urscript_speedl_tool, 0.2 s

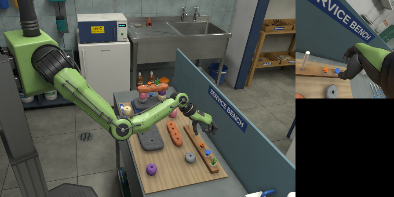R 298 748 882, 17 98 -7, 98 -18 -12, 50, tips 15 15 124, 24 79 125, 6 80 125, -10 40 66. Base. Camera 1767, 2 54 84, 100 -4 0

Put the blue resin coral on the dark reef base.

speedl(in_tool([-0.059, 0.084, 0.178, 0.08, 0.00, 0.07]), a=5)
rq_move(122)
set_thumb([0.000, 0.000, 0.000])
set_index([0.000, 0.000, 0.000])
set_middle([0.000, 0.000, 0.000])
set_ring([0.000, 0.000, 0.000])
set_base([0.000, 0.000, 0.00])
